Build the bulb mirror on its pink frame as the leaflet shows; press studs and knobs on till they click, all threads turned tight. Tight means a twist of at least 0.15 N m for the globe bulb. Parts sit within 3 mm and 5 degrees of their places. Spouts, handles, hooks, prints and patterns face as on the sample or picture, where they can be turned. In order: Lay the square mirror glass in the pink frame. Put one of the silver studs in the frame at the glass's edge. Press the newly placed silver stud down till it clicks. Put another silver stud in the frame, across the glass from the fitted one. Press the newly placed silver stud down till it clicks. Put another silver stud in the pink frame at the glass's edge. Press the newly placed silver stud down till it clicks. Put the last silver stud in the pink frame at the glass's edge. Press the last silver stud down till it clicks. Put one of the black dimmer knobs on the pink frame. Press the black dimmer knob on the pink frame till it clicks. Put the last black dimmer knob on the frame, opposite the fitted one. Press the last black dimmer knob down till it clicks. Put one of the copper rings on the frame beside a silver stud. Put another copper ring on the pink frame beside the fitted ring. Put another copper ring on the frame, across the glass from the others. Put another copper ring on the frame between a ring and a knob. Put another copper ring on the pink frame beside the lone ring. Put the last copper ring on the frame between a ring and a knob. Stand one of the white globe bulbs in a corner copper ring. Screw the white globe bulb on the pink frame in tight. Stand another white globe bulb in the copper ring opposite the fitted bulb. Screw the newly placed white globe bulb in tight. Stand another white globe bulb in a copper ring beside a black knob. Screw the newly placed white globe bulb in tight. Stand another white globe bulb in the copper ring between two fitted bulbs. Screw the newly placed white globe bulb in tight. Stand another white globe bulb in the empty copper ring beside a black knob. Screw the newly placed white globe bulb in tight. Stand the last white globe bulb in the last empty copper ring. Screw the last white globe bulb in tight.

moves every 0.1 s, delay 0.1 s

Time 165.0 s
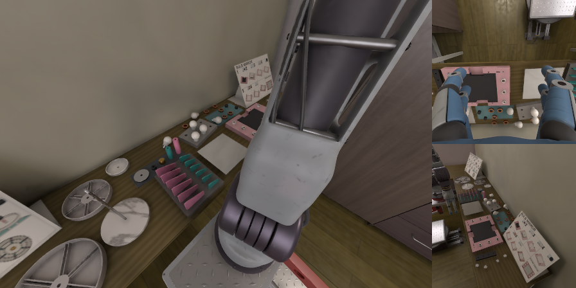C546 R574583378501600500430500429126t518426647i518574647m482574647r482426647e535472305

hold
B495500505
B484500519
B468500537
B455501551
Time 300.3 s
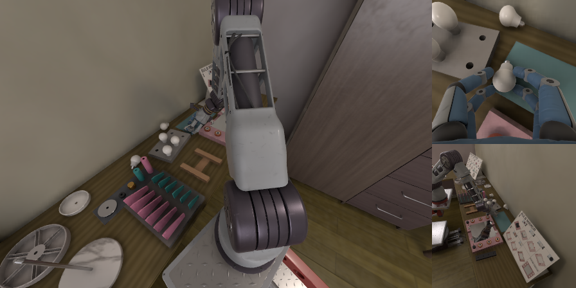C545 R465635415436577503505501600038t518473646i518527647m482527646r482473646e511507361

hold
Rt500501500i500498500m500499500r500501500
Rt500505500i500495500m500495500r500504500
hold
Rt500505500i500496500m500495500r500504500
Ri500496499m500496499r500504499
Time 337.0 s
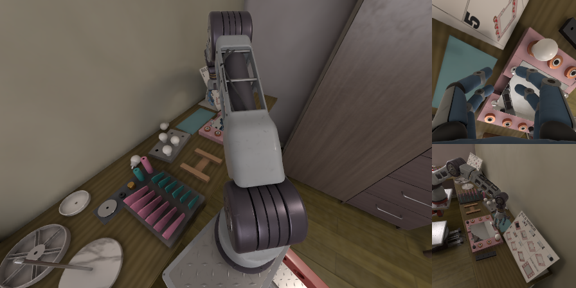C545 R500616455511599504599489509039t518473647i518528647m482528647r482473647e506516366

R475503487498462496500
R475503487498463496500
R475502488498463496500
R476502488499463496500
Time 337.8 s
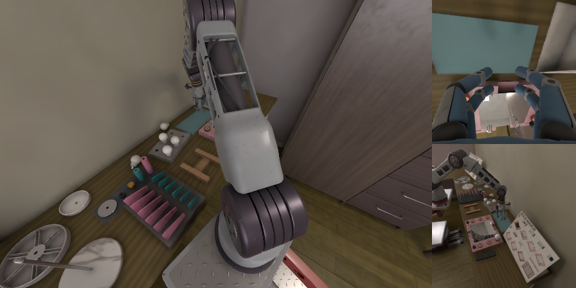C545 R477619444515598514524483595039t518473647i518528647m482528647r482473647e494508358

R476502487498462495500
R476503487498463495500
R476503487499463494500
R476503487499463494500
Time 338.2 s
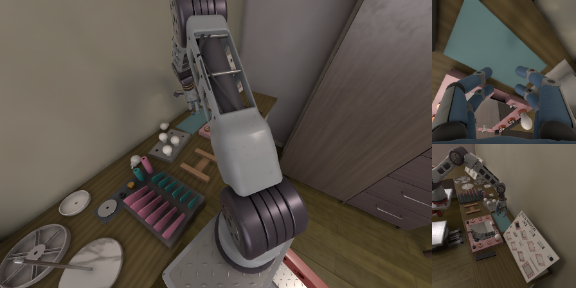C545 R468620439514597519475485596039t518473647i518528647m482528647r482473647e488506353

R476503487499463494500
R476503488499463494500
R476503488500463493500
R476503487500463493500
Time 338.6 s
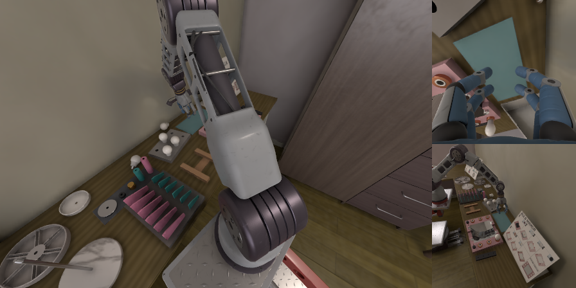C545 R457621434511596524426491567039t518473647i518528647m482528647r482473647e484504349

R477503487500463493500
R477503487500463492500
R476502487501463492500
R476503487501464492500
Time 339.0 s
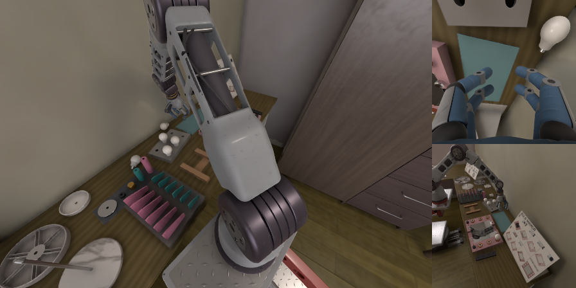C545 R445622427506595531401503510039t518473647i518528647m482528647r482473647e479502345

R476503487501464492500
R476504487502463492500
R476503488503463492500
R477503488503464491500
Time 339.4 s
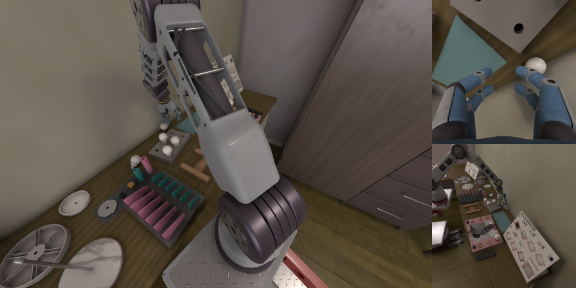C545 R434624422500594535411516456039t518473647i518528647m482528647r482473647e475501342

R477503487503464491500
R478502488503467492500
R481503491503472493500
R488508497502482496500
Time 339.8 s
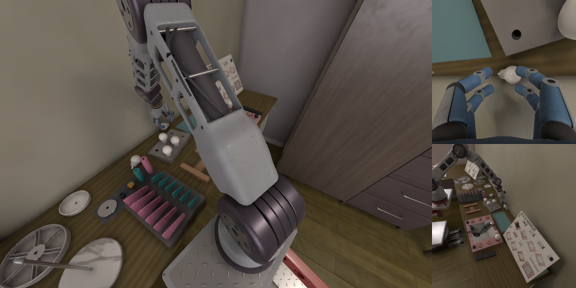C545 R425625417493592538445528421039t518473647i518528647m482528647r482473647e471501339

R494513502501491498500
R498509503
R499503501
hold
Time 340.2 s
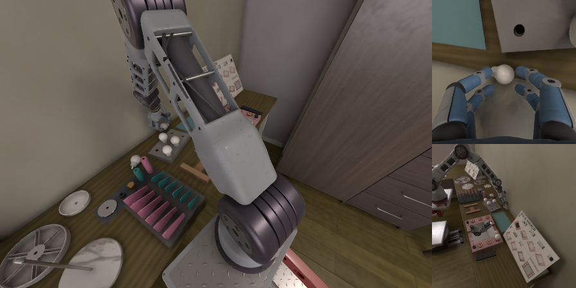C545 R423628417492592538452530417039t518473647i518528647m482528647r482473647e470504340

hold
hold
R500507502500499500500
R500513503
R499516505
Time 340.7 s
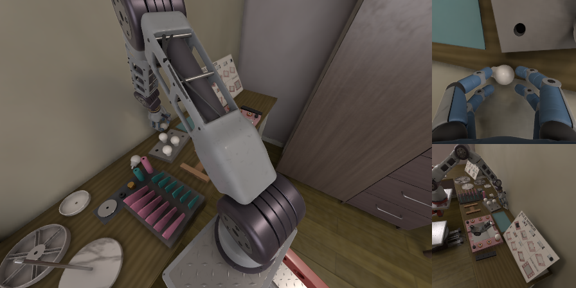C545 R423631418492592538453530417039t518473647i518528647m482528647r482473647e469506342

R498513505
R499509504
R500503501
hold
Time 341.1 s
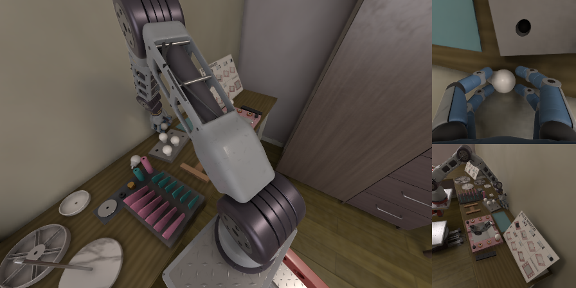C545 R422635420492592538453530417039t518473647i518528647m482528647r482473647e468509344

hold
R500500500501500500500t500502500i500497500m500498500r500502500
Rt500505500i500494500m500495500r500506500
Rt500505500
Rt500504500i500495500m500495500r500505500
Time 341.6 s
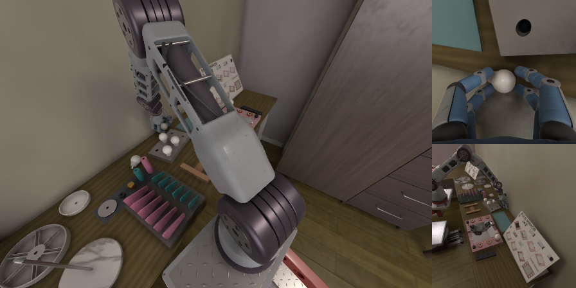C545 R422635420492592539453530417033t518476647i518524647m482525647r482475647e468508344

Rt500504499i500494498m500495499r500506498
R500500500t500509497i500486495m500487496r500514495
Rt500501500i500499500m500498500r500501500
Rt500499501i500501501
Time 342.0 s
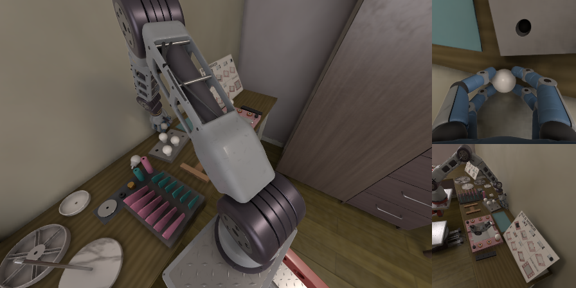C545 R422635420492592539453530417023t518480646i518520646m482521646r482479646e468508344

R500498500
R500490500r500501500
R503483500498500501500
R514483499493500503500
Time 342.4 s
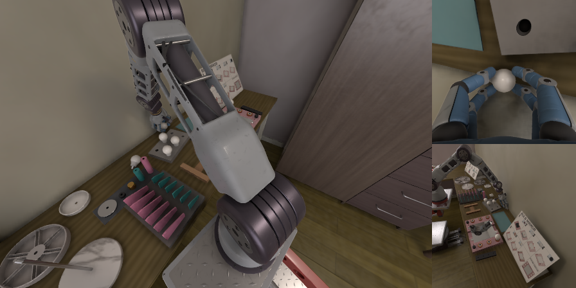C545 R423631419491592538452529417027t518479647i518521647m482522647r482478647e470506343

R526487499488500505500r500502500
R531488499485500506500m500498500
R539488498480500508500
R550487497474499510500r500502499
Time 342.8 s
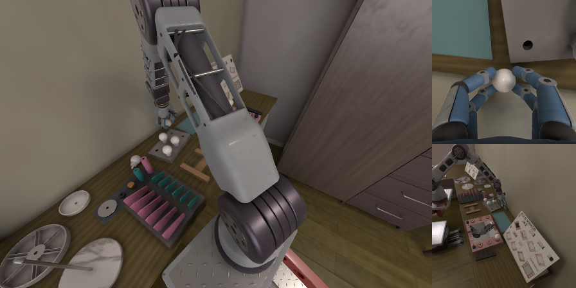C545 R436626418484597516450506413027t518479647i518522647m482522647r482478647e482501346

R558487497470499512500
R562486496468499514500i500499499
R565486496466499514500t500501499m500498499
R567486496465499513500
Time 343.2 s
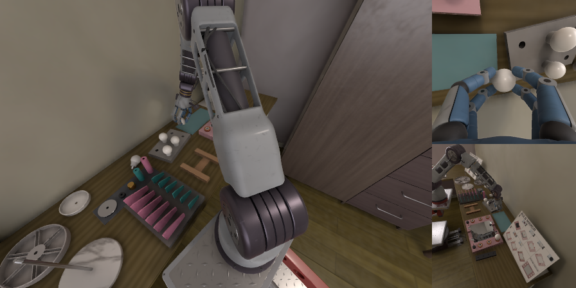C545 R462619415465589472454458422026t518479647i518521647m482522647r482479647e502507359

R566489495466499512500
R561491495468499511500m500498499
R548497496474498508500i500499500r500502499
R529507497485498504500
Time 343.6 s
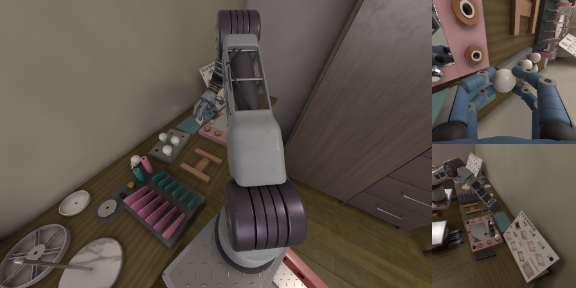C545 R485615413453565440464424446026t518479646i518521646m482521647r482479647e518524372

R512511498493499501500
R504507499497500500500m500497500
hold
hold
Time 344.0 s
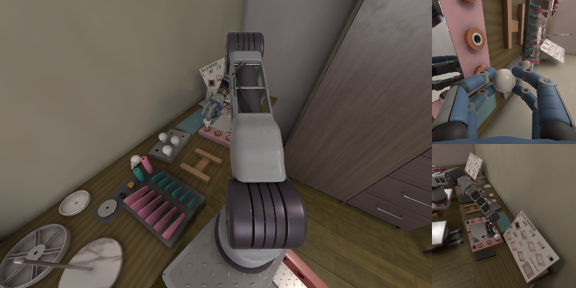C545 R490617412452557433467418454026t518479646i518521646m482521647r482479646e520529374

Rr500503500
Rt500501501
hold
hold
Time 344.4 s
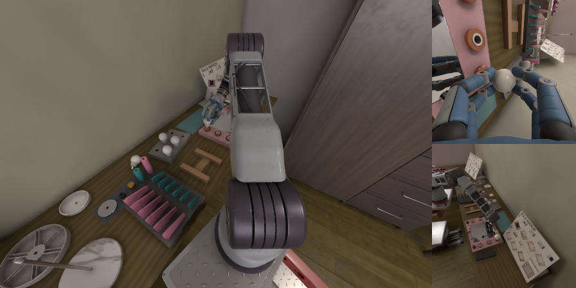C545 R490617412453557433466418454026t518479647i518521646m482521647r482479647e520529374

hold
Rm500498499r500503499
R499501500501500499500t500500499i500498500
R498502500504500497500
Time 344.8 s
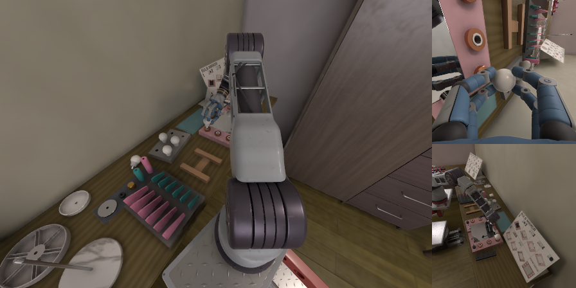C545 R490618412453558433466418453026t518479647i518521647m482521647r482479647e520529374

R498504500504500497500m500497499
R499507500t500501499
R500509500501500499500i500499500
hold
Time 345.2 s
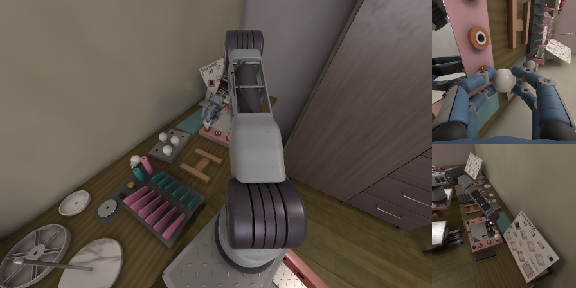C545 R489621412455562436464421450026t519479646i518521647m482521647r482479647e519528374

R500501500500500500500t500501500r500503499
hold
hold
Rt500497500i500503500m500501499r500499499
Rt500493500i500507500m500505499r500496499
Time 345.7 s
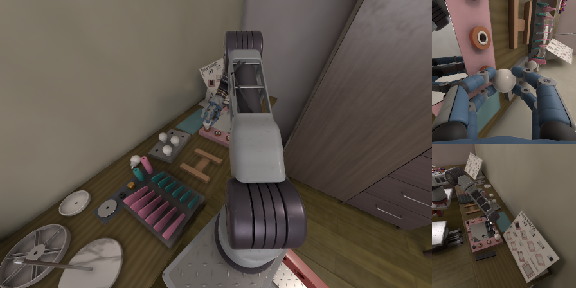C545 R489621412455562436464421450028t519478646i518522647m482522646r482478646e519528374

Rt500492500i500507499m500506499r500495499
Rt500496500i500505500m500506500r500495500
Ri500502500m500503501
Rt500501500r500498501
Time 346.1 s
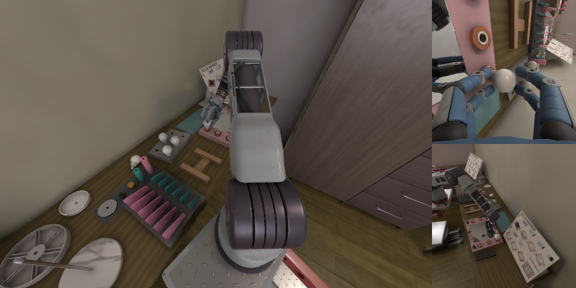C545 R489621412455562436464421450039t519472646i518528647m482527647r482473647e519528374

hold
Ri500499500
R500500500503499500500
R499499499510496498500
R498498498519492496500
R498497497528487494500
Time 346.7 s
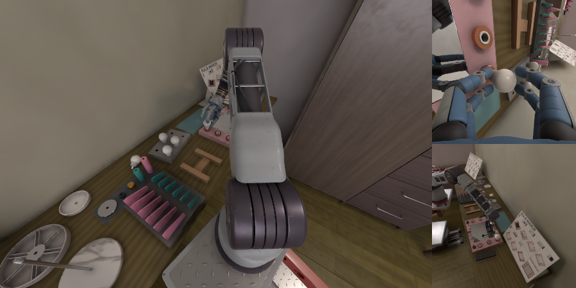C545 R489621412459569441465428441038t519473646i518527647m482527647r482472647e517520370

R497497497533483491500
R497497496534481488500
R497499496532481487500
R497499497528482487500
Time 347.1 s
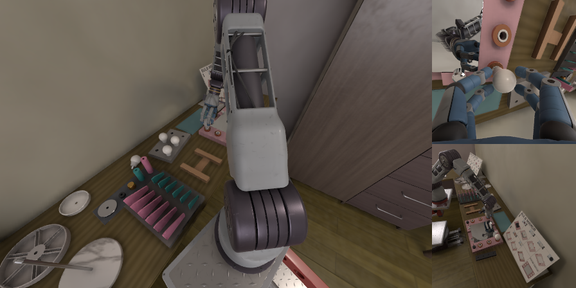C545 R489620411485596477481475405038t519473646i518527647m482527647r482472647e509499353

R497499497521485488500
R498499498514490491500
R499500500509494495500
hold
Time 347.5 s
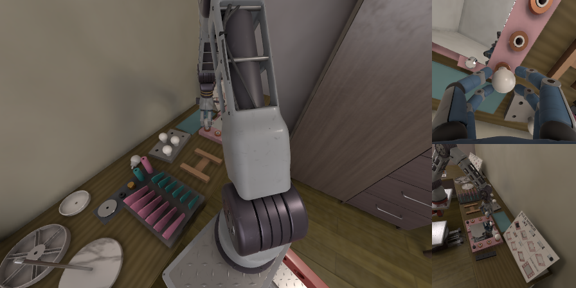C545 R488620411500600499496499400038t519473646i518527647m482527647r482472647e505491345

R500500500
hold
hold
R500500500500500499500t500503500i500497500m500497500r500503500
R501500500500501499500t500505500i500495500m500495500r500505500
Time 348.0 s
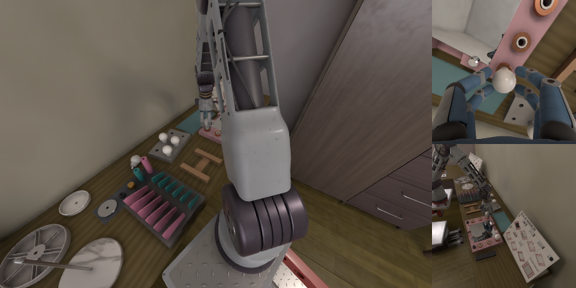C545 R488620411501600500497500400037t519473646i518527647m482527647r482473647e504491344

Ri500495500r500505500
R500500500500506500500t500501500i500498500m500498500r500502500
R500500500500525500500t500508497i500488496m500488496r500513496
R500500500500544500500t500516494i500477491m500477491r500523491
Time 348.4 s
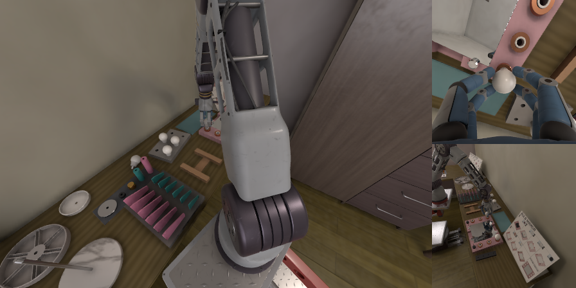C545 R488620411501600500479500402027t519478646i518521646m482522646r482478646e504491344

R500500500500553500500t500520492i500471487m500471487r500529487
R500500500500555500500t500514495i500479491m500478491r500522491
R500499500500555500500t500511496i500481493m500481493r500519493
R500499500500555500500t499509497i500484494m500484494r500516494
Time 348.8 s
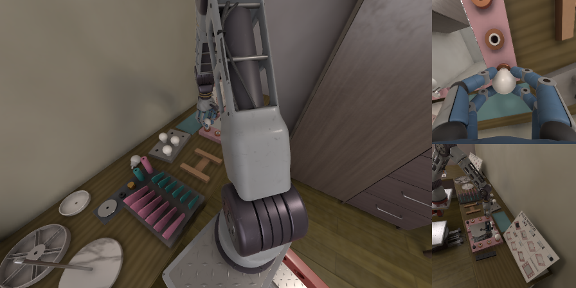C545 R488621411501600500415501447021t519481645i518519645m482519645r482481645e504491345

R500499500500555500500t499508498i500486495m500486495r500514495
R500499500500555500500t499507498i500488496m500487496r500513496
R500499500500555500500t500506498i500489496m500488496r500512496
R500499500501555500500i500490497m500489497r500511497
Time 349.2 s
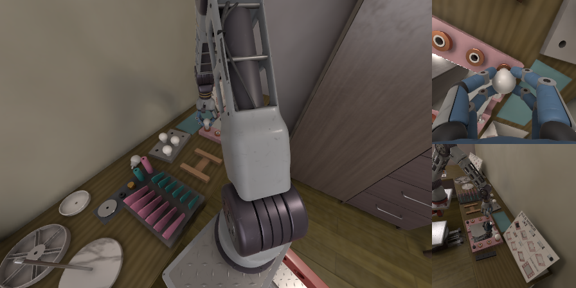C545 R488621411501600500404501527022t519481646i518519646m482520646r482480646e504491345

R500500500501555500500t500505498i500491497m500491497r500510497
R500500500500555500500i500492497r500509497
R501500500500555500500t499504499i500493498m500492498r500508498
R501500500500556500500
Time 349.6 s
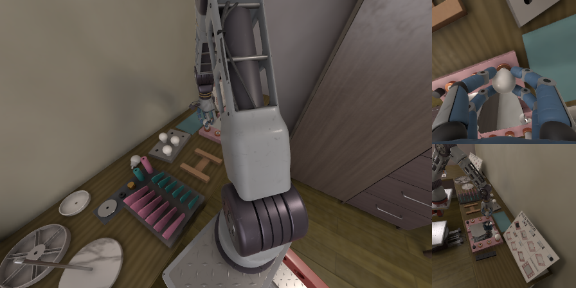C545 R488621411501600500455500589023t519480645i518519646m482520646r482480646e504492345

R500500500500556500500i500492498m500491497r500509497
R500500500500555500500m500491497r500508497
R500500500501555500500
R501500500501555500500t500503499i500493498m500493498r500507498
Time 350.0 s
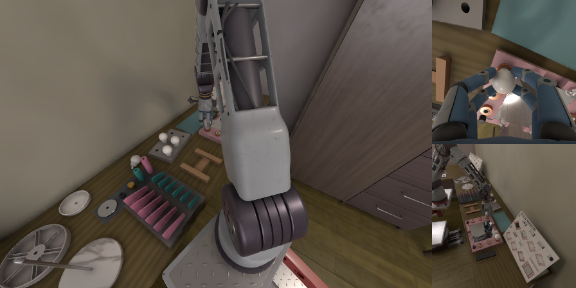C545 R488621411501600500545499589023t519480646i518519646m482520646r482480646e504492345

R500500500500555500500i500494498
R500500500500555500500
R500500500500555500500
R500500500500555500500
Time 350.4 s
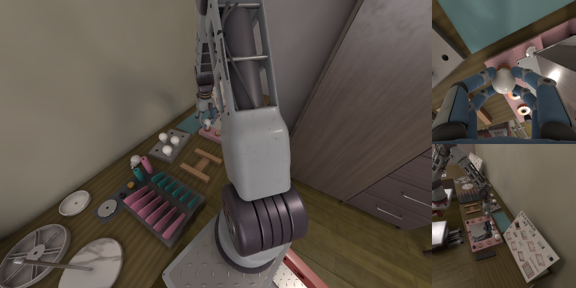C545 R488621411501600500596499527023t519480646i518519646m482520646r482479646e504492345

R500500500500555500500
R500500500500555500500
R500500500500555500500
R500500500500555499500
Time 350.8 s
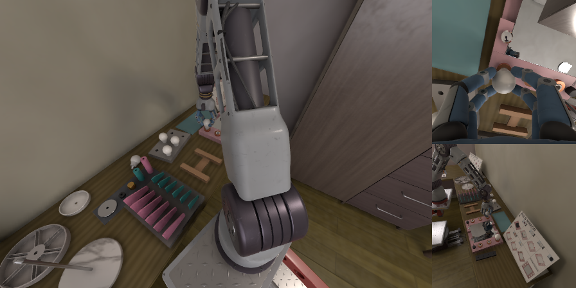C545 R488621411500600500590500457023t519480646i518519646m482520646r482479646e504492345

R500500500500555499500
R500500500500552500500
R500500500500532500500
R500500500500511500500
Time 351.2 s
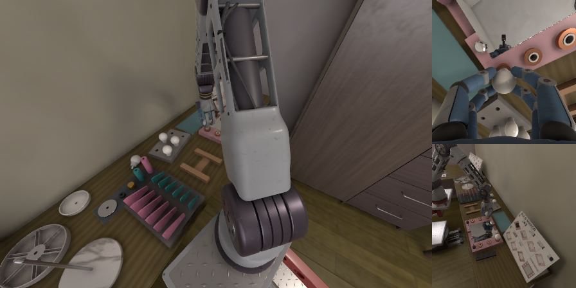C545 R488621411501600500542500409024t519480646i518519646m482520646r482479646e504492345

R500500500500502500500i500495498m500494498r500506498
Rt499502500i500496499m500496499r500505499
Rt500501500i500497499m500497499r500504499
Ri500499500m500499500r500501500
R500500500500499500500t500500499i500499500m500500499r500499500
R500500500500498500500t500499500i500501500m500501500
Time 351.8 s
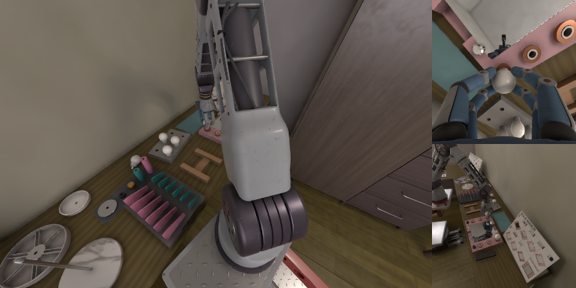C545 R488621411501600500541500409025t519479646i518520646m482521646r482479646e504492345

R500500500500494500500r500499500
R500500500500476500500t500498500i500501500m500501500r500499500
R500500500500455500500t500497500i500503500m500503500r500497500
R500500500500446500500t500495500i500504500m500505500r500496500
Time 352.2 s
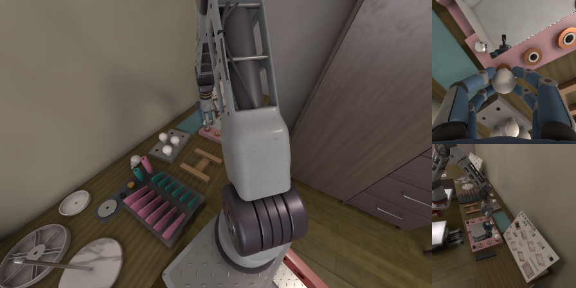C545 R488621411501600500563500422028t519478646i518522646m482522646r482477646e504492345

R500500500500444500500t500497500m500504500
R500500500500444500500i500503500
R500500500500444500500t500499500
R500500500500444500500
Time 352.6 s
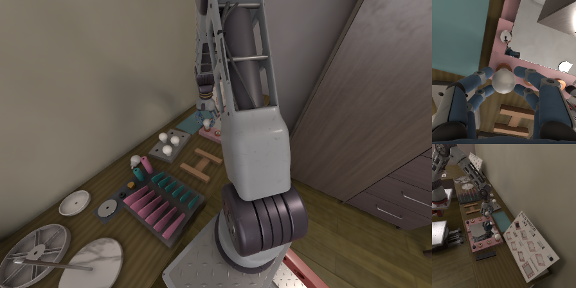C545 R488621411501600500600499495035t519474646i518526646m482526646r482474646e504492345

R500500500500444500500i500501500
R500500500500444500500
R500500500500444500500
R500500500500444500500
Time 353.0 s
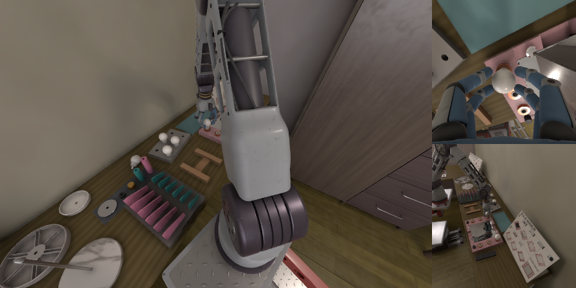C545 R488621411501600500570499572037t519473646i518527646m482527646r482473646e504492345

R500500500499444500500
R500500500499444500500
R500500500500444500500
R500500500500444500500
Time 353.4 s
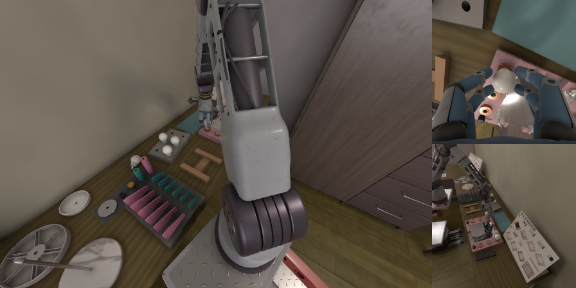C545 R488621411501600500493500600037t519473646i518527646m482527646r482473646e504492345

R500500500500444500500
R500500500500444500500
R500500500500444500500
R500500500500444500500
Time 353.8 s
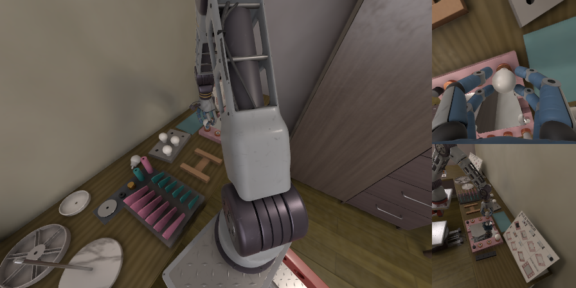C545 R488621411501600500421500561037t519473646i518527646m482527646r482473646e504491345

R500500500500444500500
R500500500499444500500
R500500500499444500500
R500500500500444500500
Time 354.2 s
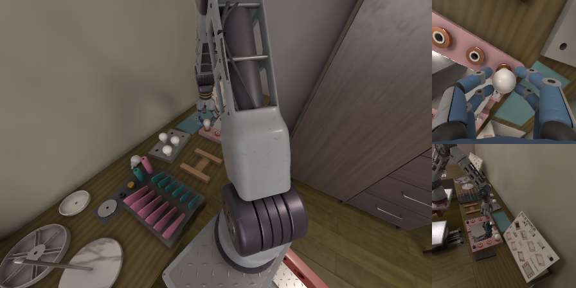C545 R488621411501600500402501481037t519473646i518527646m482527646r482473646e504492345

R500500500500444500500
R500500500500444500500
R500500500500444500500
R500500500500444500500
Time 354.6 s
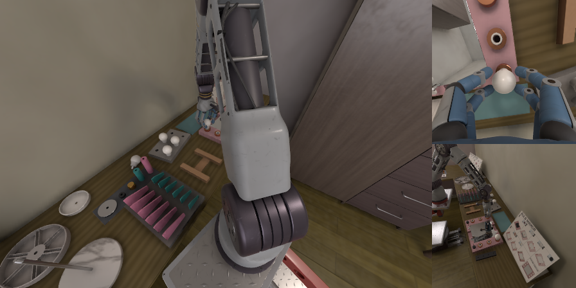C545 R488621411501600500449500414037t519473646i518527646m482527646r482473646e504492345

R500500500500448500500
R500500500500468500500
R500500500500488500500
hold
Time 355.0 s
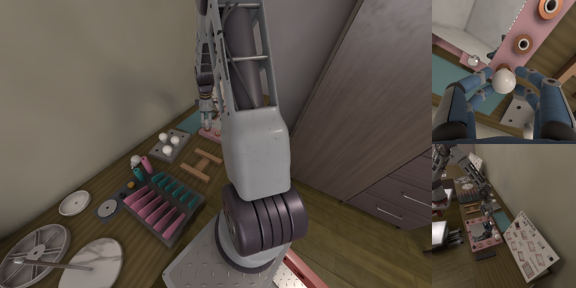C545 R488621411501600500506500400037t519473646i518527646m482527646r482473646e504492345

hold
Ri500499500m500499500r500501500
R499499500500501500500t499504500i500496500m500496500r500505500
R499499500500502500500
R500500501500506500500i500496500m500496500r500505500
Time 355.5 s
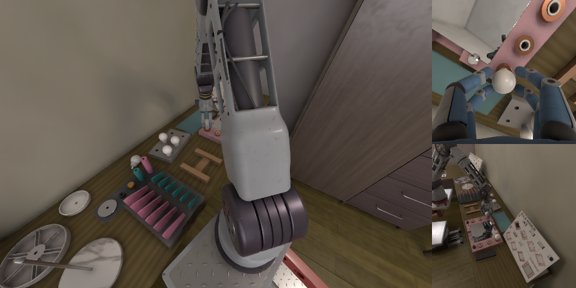C545 R488621411501600500506500400034t519475646i518525646m482525646r482476646e504492345

R500500501500525500500t500502500i500496499m500496499r500504499
R500500500500545500500t500512496i500482494m500482494r500518494
R500500500501554500500t500521491i500469486m500469486r500530486
R500500500501556500500t500523490i500467484m500468485r500533484
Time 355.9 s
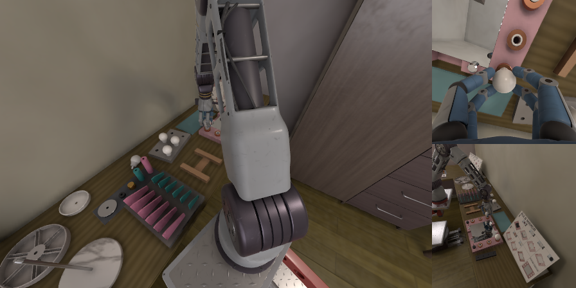C545 R488621411501600500452501412024t518480645i518520645m482519645r482481646e504492345

R500499500500556500500t500518493i500472488m500474488r500528487
R500499500500556500500t500515494i500477490m500478490r500524489
R500499500500556500500t500513496i500480492m500481493r500520492
R500499500500556500500t500511496i500482493m500484494r500518493
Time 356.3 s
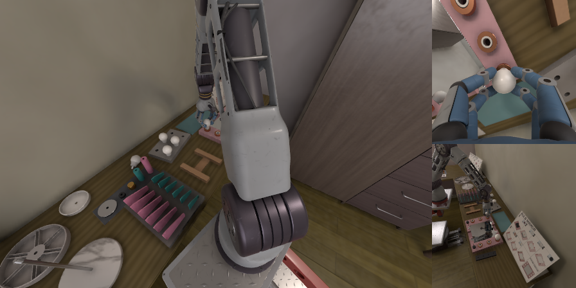C545 R488621411501600500405501468023t519481645i518519645m482518645r482481645e504492345

R500499500500556500500t500510497i500484494m500486495r500516494
R500499500500556500500t499508497i500486495m500487495r500515494
R500499500500556500500t499507497i500488496m500489496r500513495
R500500500501556500500t499507498i500489497m500491497r500512496
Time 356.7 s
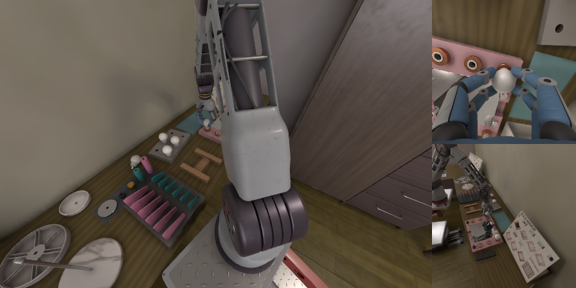C545 R488621411501600500419501558024t519480646i518519645m482519645r482481646e504492345

R500500500501556500500t500507498i500490497
R500499500500556501500t500508498i500488496m500489497r500514495
R499500500500556501500t500508497m500489496
R499500500500556500500
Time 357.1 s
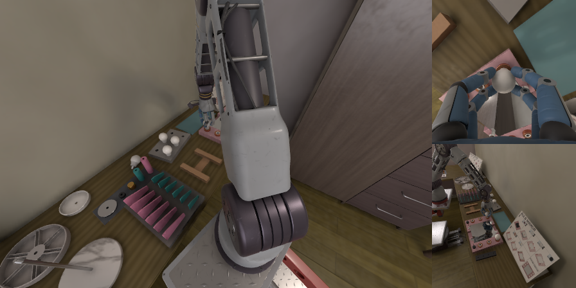C545 R488621411500600500479500598024t519480646i518520646m482519646r482481646e504492345

R499500500500556500500t500507498i500489497m500491497r500512496
R499500500500556500500
R499500500500556500500
R499500500500556500500t499506498i500490496r500511496
